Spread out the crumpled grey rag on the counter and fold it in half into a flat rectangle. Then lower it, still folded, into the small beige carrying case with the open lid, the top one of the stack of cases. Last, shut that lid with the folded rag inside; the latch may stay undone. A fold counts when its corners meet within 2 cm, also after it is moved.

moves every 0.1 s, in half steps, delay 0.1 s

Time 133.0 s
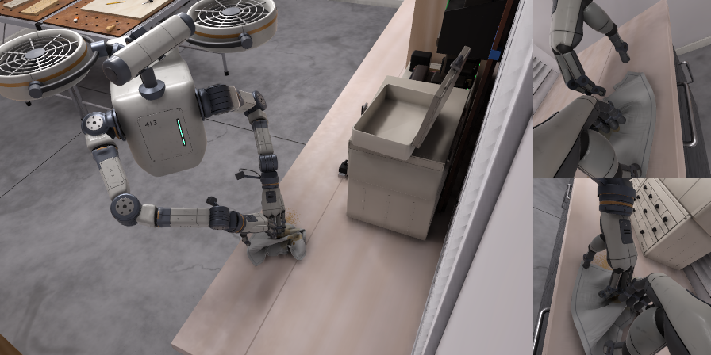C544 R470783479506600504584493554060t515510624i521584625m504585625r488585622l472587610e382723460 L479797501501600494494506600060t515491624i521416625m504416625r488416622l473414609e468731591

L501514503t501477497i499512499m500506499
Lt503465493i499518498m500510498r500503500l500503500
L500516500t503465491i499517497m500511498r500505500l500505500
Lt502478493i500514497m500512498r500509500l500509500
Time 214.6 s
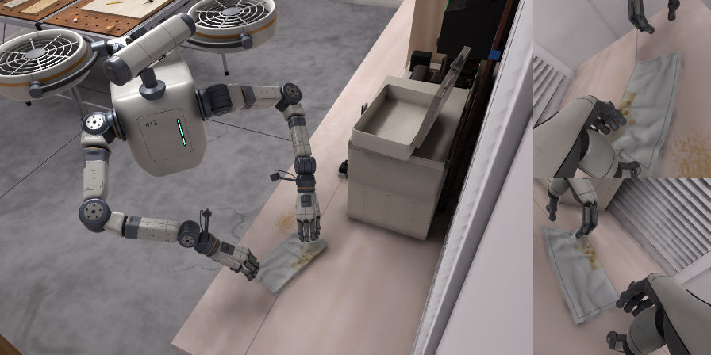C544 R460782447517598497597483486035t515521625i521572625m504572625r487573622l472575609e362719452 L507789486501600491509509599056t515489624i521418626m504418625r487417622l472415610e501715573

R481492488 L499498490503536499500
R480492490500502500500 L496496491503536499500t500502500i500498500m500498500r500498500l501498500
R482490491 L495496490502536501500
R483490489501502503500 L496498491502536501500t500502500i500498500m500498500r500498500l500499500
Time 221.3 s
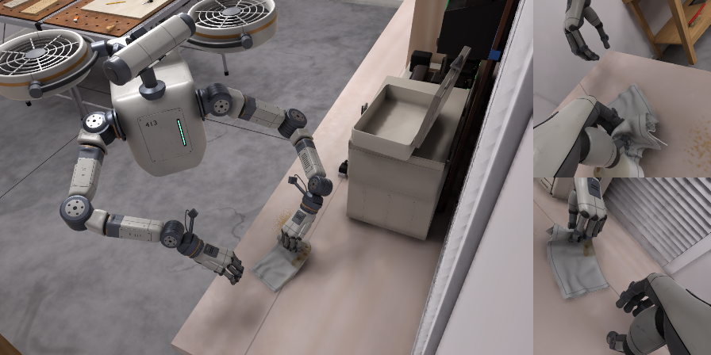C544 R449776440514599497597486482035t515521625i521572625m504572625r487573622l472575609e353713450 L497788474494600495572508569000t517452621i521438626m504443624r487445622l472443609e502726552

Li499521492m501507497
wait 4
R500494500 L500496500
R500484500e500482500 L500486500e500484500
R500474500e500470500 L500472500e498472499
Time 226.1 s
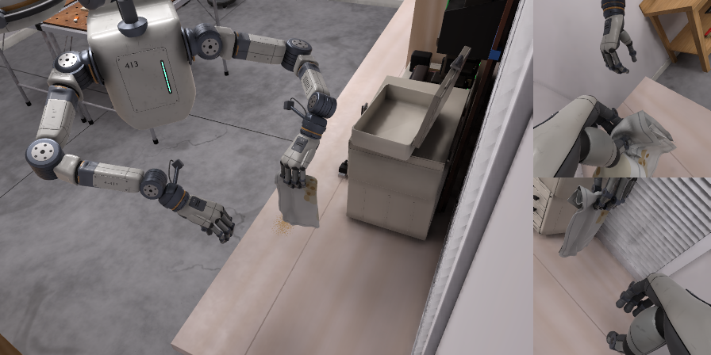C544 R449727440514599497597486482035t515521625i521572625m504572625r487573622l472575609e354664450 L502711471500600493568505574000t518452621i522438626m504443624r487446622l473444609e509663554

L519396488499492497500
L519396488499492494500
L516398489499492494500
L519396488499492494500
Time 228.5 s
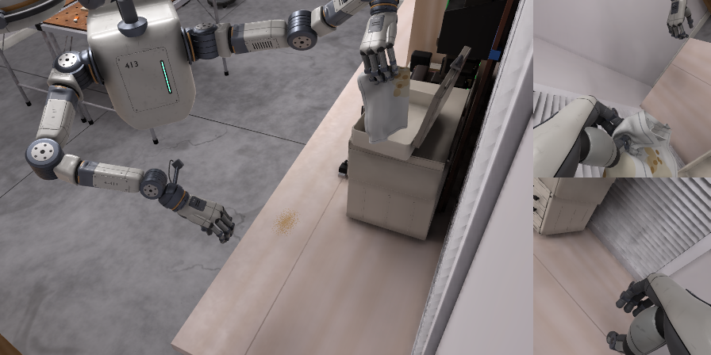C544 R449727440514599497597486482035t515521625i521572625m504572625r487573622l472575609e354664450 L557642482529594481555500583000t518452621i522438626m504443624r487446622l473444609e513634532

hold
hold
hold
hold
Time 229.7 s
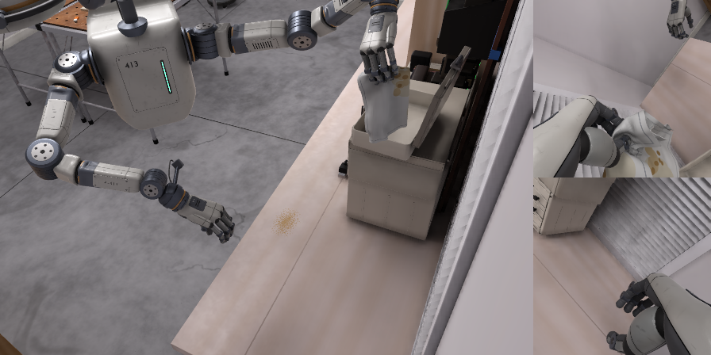C544 R449727440514599497597486482035t515521625i521572625m504572625r487573622l472575609e354664450 L557642482529594481555500584000t518452621i522438626m504443624r487446622l473444609e513635532

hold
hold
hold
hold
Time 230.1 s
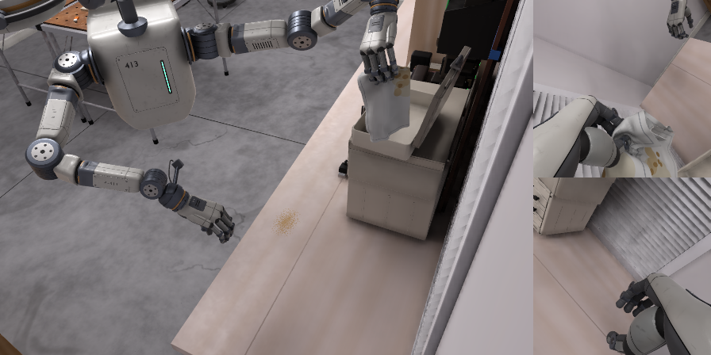C544 R449727440514599497597486482035t515521625i521572625m504572625r487573622l472575609e354664450 L557642482529594481555500584000t518452621i522438626m504443624r487446622l473444609e513635532

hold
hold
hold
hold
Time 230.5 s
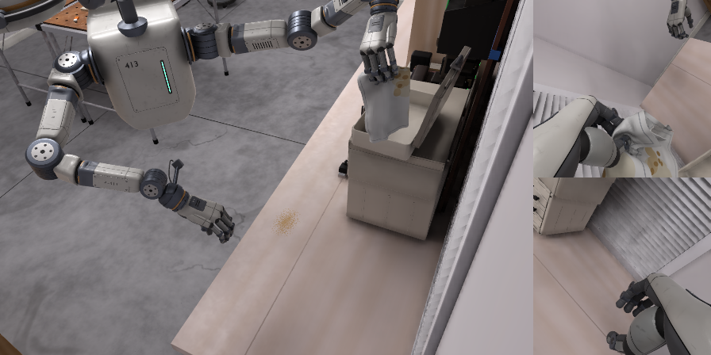C544 R449727440514599497597486482035t515521625i521572625m504572625r487573622l472575609e354664450 L557642482529594481555500584000t518452621i522438626m504443624r487446622l473444609e513635532

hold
L492510490502500504500
L486520482505500508500
L478530475505500510500
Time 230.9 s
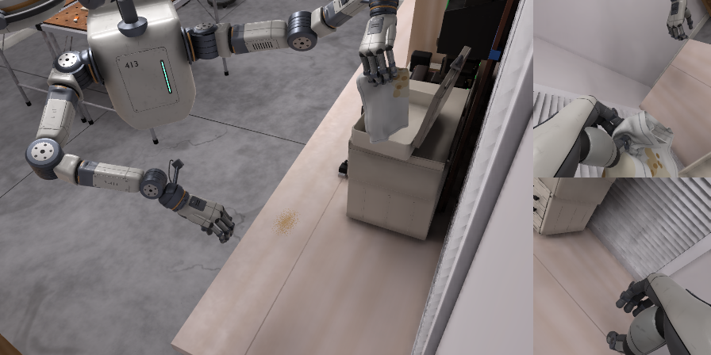C544 R449727440514599497597486482035t515521625i521572625m504572625r487573622l472575609e354664450 L555644480527595482555500583000t518452621i522438626m504443624r487446622l473444609e513635532

L477538473507500511500
L486548484507500511500
L495554497507500511500
L507552511506498509500
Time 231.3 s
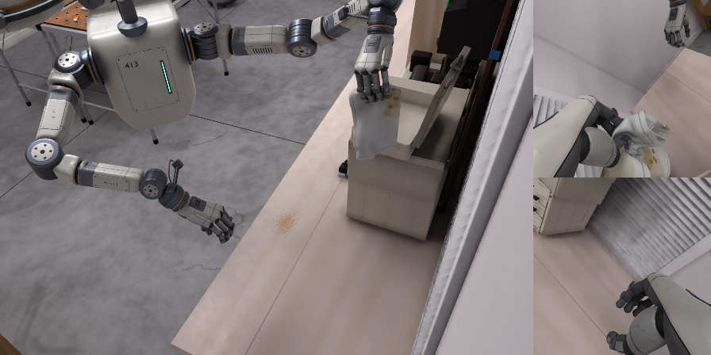C544 R449727440514599497597486482035t515521625i521572625m504572625r487573622l472575609e354664450 L551654477518598488555500583000t518452621i522438626m504443624r487446622l473444609e513641531

L515548521506498506500
L520542529505500503500
L521532534506498499500
L525526539507498497500m501507497
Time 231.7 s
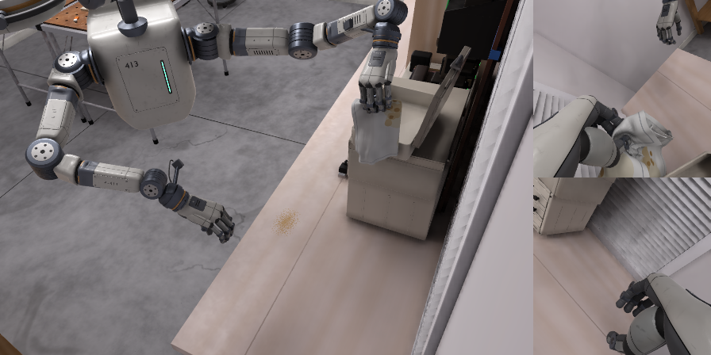C544 R449727440514599497597486482035t515521625i521572625m504572625r487573622l472575609e354664450 L555664483516598493554498584000t518452621i522438626m504443624r487446622l473444609e513643534

L527524540508498495500
L527524540508498495500
L525524539506498494500
L523522538506496494500
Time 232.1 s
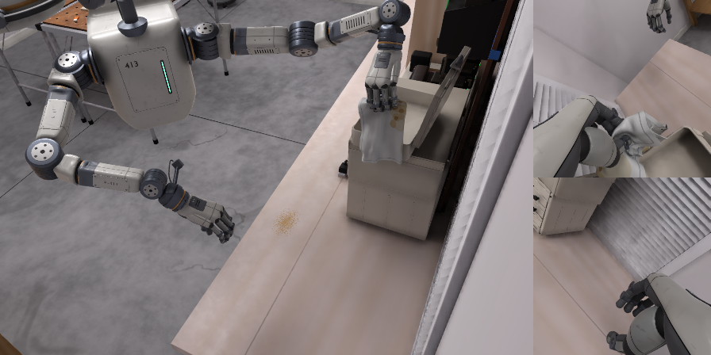C544 R449727440514599497597486482035t515521625i521572625m504572625r487573622l472575609e354664450 L561668490519598497553492585000t518452621i522438626m505443624r487446622l473444609e514643537

L523522538508496495500
L524524537509496494500
L524526534509494494500
L521526534509494494500
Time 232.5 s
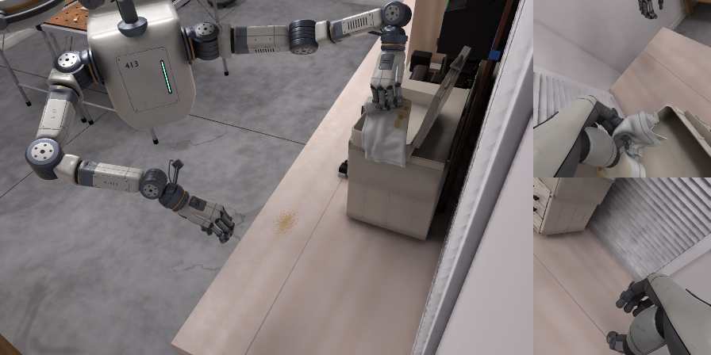C544 R449727440514599497597486482035t515521625i521572625m504572625r487573622l472575609e354664450 L566674499523597503549485586000t518452621i522438626m505443624r487446622l473444609e514643540

L521526534510494492500
L521524534510494492500
L522524533509494494500
L518522528509494494500
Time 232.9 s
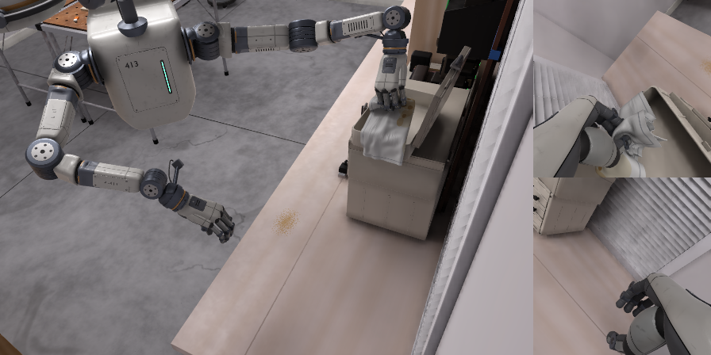C544 R449727440514599497597486482035t515521625i521572625m504572625r487573622l472575609e354664450 L571679507528595511544477587000t518452621i522438626m505443624r487446622l473444609e514644544

L515516521506494494500
L507508511
hold
L500500500
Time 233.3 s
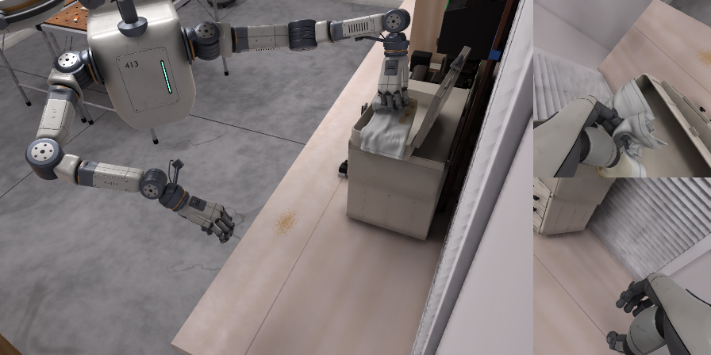C544 R449727440514599497597486482035t515521625i521572625m504572625r487573622l472575609e354664450 L574682511530594516541473587000t518452621i522438626m505443624r487446622l473444609e514645546

hold
hold
hold
hold
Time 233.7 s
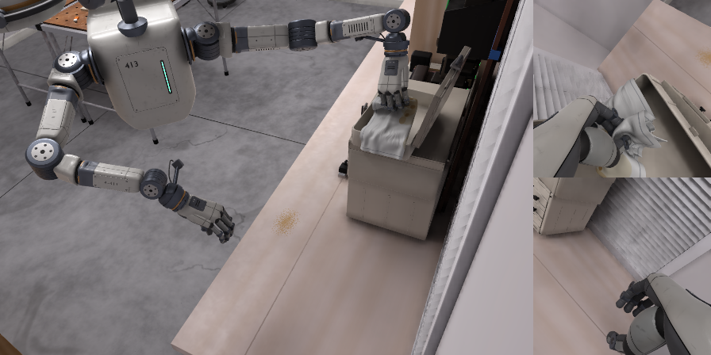C544 R449727440514599497597486482035t515521625i521572625m504572625r487573622l472575609e354664450 L574682511530594515541473587000t518452621i522438626m505443624r487446622l473444609e514645546

hold
hold
L506506509501500498500
L513512520502498497500
L519518531505494496500
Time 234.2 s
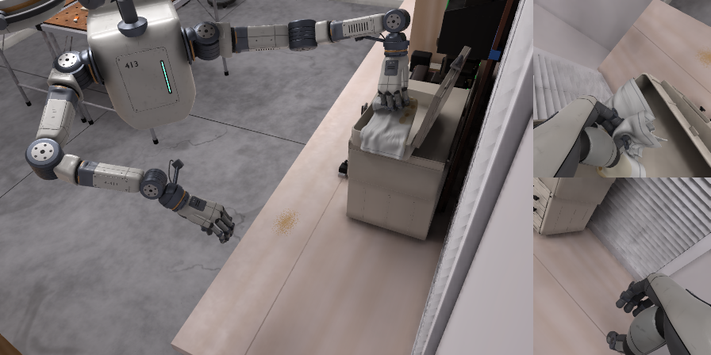C544 R449727440514599497597486482035t515521625i521572625m504572625r487573622l472575609e354664450 L574683511531594516541472587000t518452621i522438626m505443624r487446622l473444609e514645546

L523522535506494494500
L523524538507494493500
L521524534504494493500
L520524532503496492500
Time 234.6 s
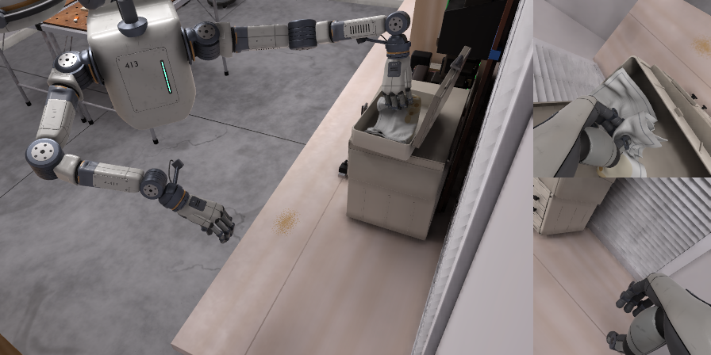C544 R449727440514599497597486482035t515521625i521572625m504572625r487573622l472575609e354664450 L579687519534592521536467587000t518452621i522438626m505443624r487446622l473444609e513645547

L518526528502496489500
L515528526499496490500
L510528518494498491500
L505528510484498495500
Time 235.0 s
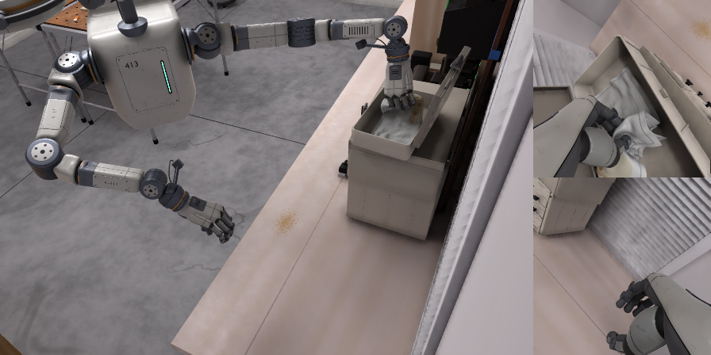C544 R449727440514599497597486482035t515521625i521572625m504572625r487573622l472575609e354664450 L583694525540589522530465589000t518452621i522438626m505443624r487446622l473444609e512644555

L498526503476498497500i498521491
L496526500473498497500e493468526
L494526499471498498500
L495524497472498499500t502477487
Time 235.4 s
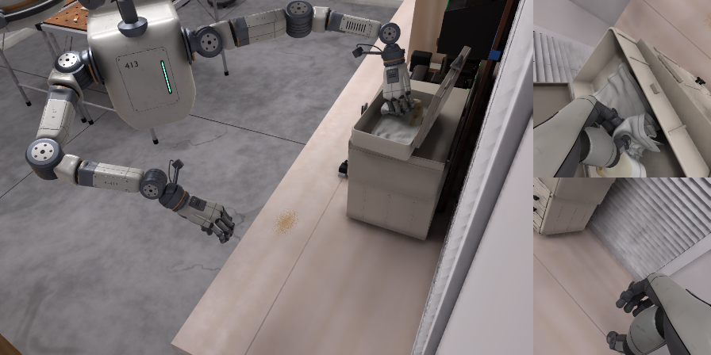C544 R449727440514599497597486482035t515521625i521572625m504572625r487573622l472575609e354664450 L584699526542590510528476593000t517452621i522438626m505443624r487446622l473444609e511638559

L497522498477498500500
L498518496479498499500
L498512499486498500500
L496514495490500501500
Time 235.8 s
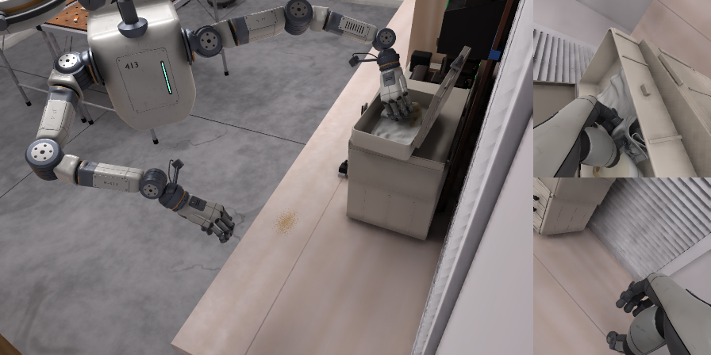C544 R449727440514599497597486482035t515521625i521572625m504572625r487573622l472575609e353664450 L583703525543590493526495596000t517452621i521438626m505443624r487446622l473444609e510639563

hold
L498514492499502502500
hold
hold
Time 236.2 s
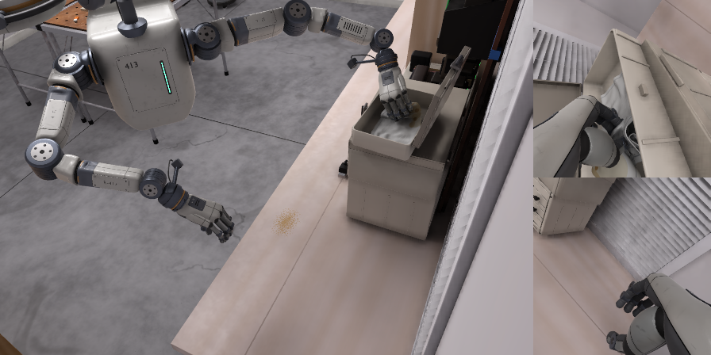C544 R449727441514599497597486482035t515521625i521572625m504572625r487573622l472575609e353664450 L583703525544589490526499597000t517452621i521439626m505443624r487446622l473444609e510640564

L500510496499502502500i499521492
L503508499496502502500t501485492i499515494m500503498r500496501l499496501
L503508502494500501500t499509501i499498499m499489501r500487501l498488502
L503506502496500500500t498532504i500487500m500477501r500476501l499476501
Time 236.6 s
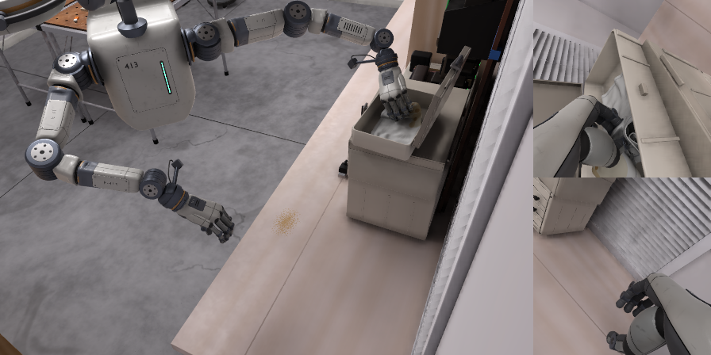C544 R449727440514599497597486482035t515521625i521572625m504572625r487573622l472575609e353664450 L583703525543589488526501597000t517452621i522438626m504443624r487446622l473443610e510641564

L505504503494500499500t498538504i500479500r500475499l501475499
L504502505494500499500t499532502i500476500m500484500
L502502504496500500500t500514500i500480499
L504502505496500500500t501506500i500488499
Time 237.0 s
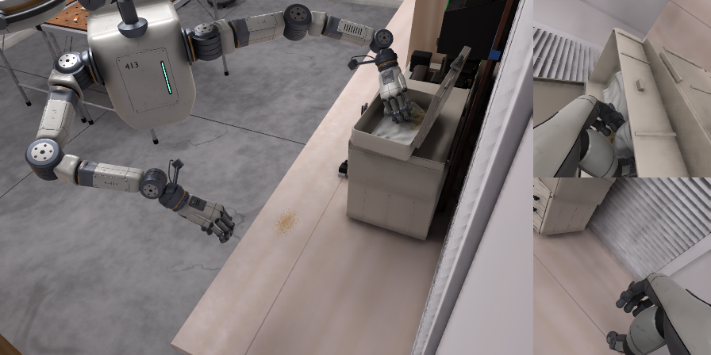C544 R449727440514599497597486482035t515521625i521572625m504572625r487573622l472575609e353664450 L584704526544588483526505597051t514486625i521420625m504420625r487419622l472416610e510644565

L502502504496500500500i500501500
L504502505497500498500t502502500i500506501
L503504507t502501500
L503504507i500503500
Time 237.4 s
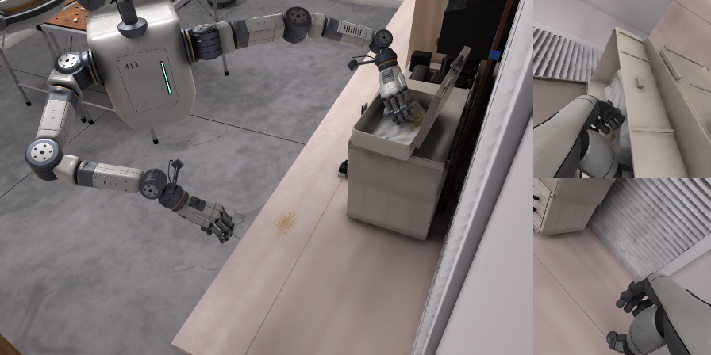C544 R449727440514599497597486482035t515521625i521572625m504572625r487573622l472575609e353664450 L584704527545587481526508596061t514491624i521413625m504416625r487416621l473415610e510645565

L503502507499498497500t503501500
L503502507
L503502507t503501500
L503502507
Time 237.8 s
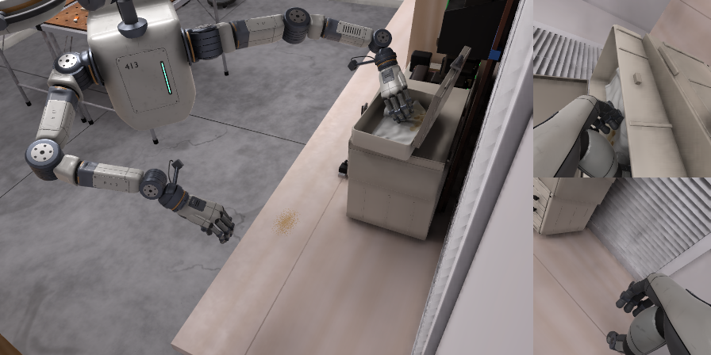C544 R449727440514599497597486482035t515521625i521572625m504572625r487573622l472575609e353664450 L585704529547586481525508597058t514490624i521417625m504416625r487416621l473415610e509646565

L504502505t504502500
L504500505
L503500507
L503502507t503501501
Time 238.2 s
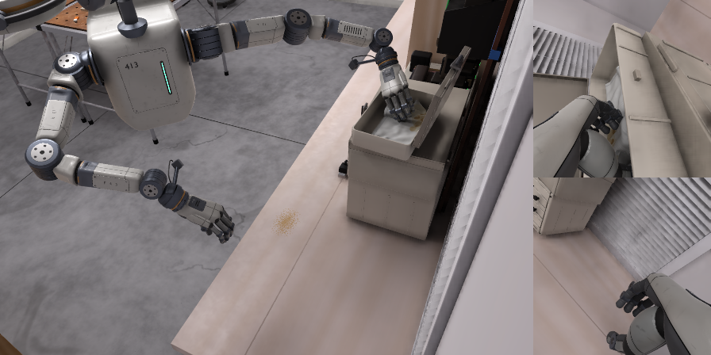C544 R449727440514599497597486482035t515521625i521572625m504572625r487573622l472575609e353664450 L586704530547586481525508597058t516490624i521417625m504416625r487416621l473415610e510647564

Lt502501501
L500500500
L498492499
L499480497
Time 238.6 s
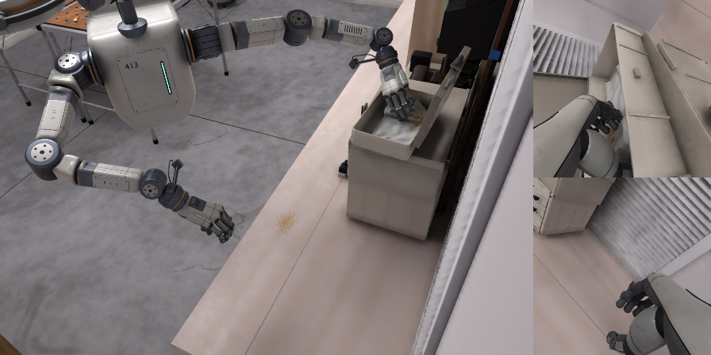C544 R449727440514599497597486482035t515521625i521572625m504572625r487573622l472575609e353664450 L586704530547586481525508597058t516490625i521417625m504416625r487416621l473415610e510647564

L498466496t499500500
L494454494501500503500
L493438489506502506500
L492428479508506510500t499499500
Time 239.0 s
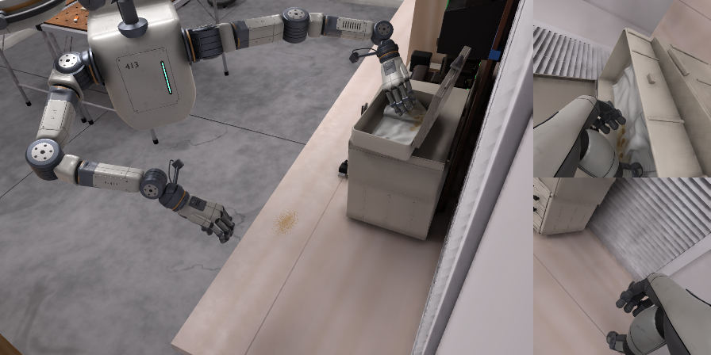C544 R449727440514599497597486482035t515521625i521572625m504572625r487573622l472575609e353664450 L586697530546587481525508597059t516491625i521417625m504416625r487416621l473415610e509646567

L493424470508508510500
L492422464507510504500
L492420457505512496500
L494424454502512489500
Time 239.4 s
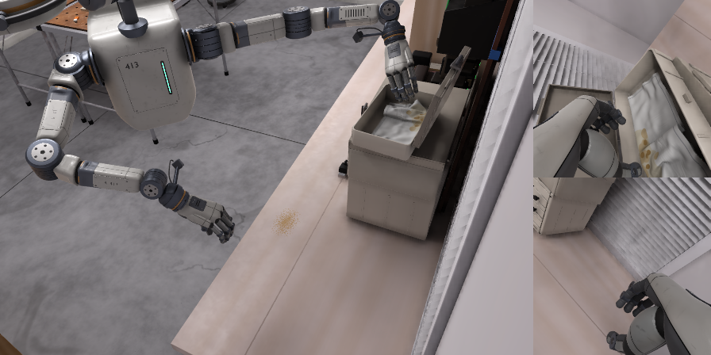C544 R449727440514599497597486482035t515521625i521572625m504572625r487573622l472575609e353664450 L583678523540590484532503595058t515490625i521417625m504416625r487416621l473415610e511641561

L498436458500512488500
L499448464499510490500
L500472481499506494500
L500490493499502497500
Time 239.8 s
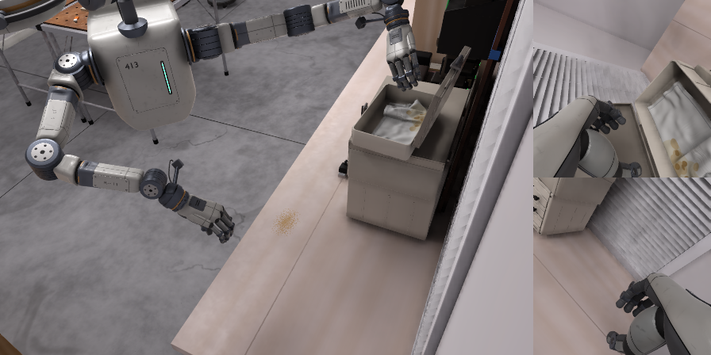C544 R449727440514599497597486482035t515521625i521572625m504572625r487573622l472575609e353664450 L583666515545587481539500592058t515490625i521417625m504416625r487416621l473415610e512639557

hold
hold
hold
hold
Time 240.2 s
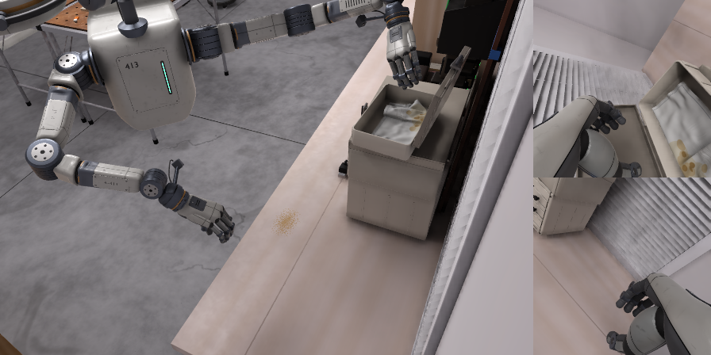C544 R449727440514599497597486482035t515521625i521572625m504572625r487573622l472575609e353664450 L583664514546587480539500592058t515490625i521417625m504416625r487416621l473415610e512639557

L498520511t500501499i500499500m500499500r500498500l500498500
L492542524499498502500t500504499i500496500m500496500r500495500l500496500
L490562534497496505500
L490572539497496505500t500505500i500495500m500495500r500495500l500496499
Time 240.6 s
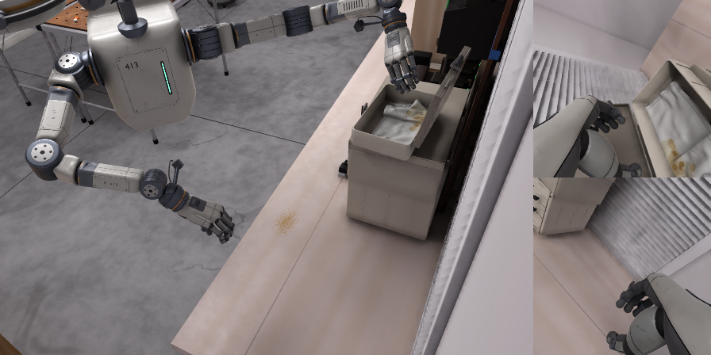C544 R449727440514599497597486482035t515521625i521572625m504572625r487573622l472575609e353664450 L582671517545587480538501592063t515492624i521414625m504414625r487413621l472411609e511641561

L491578541497494505500t500504500
L493580538497494505500
L497574531i500499500m500499500
L502568523
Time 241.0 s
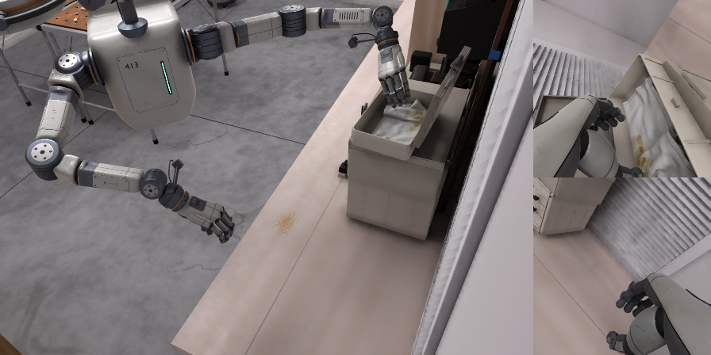C544 R449727440514599497597486482035t515521625i521572625m504572625r487573622l472575609e353664450 L580688525543588480535504594071t515496624i521410625m504410625r487410621l472408608e507644570

L505560515
L505550508
L502536504
L502526501
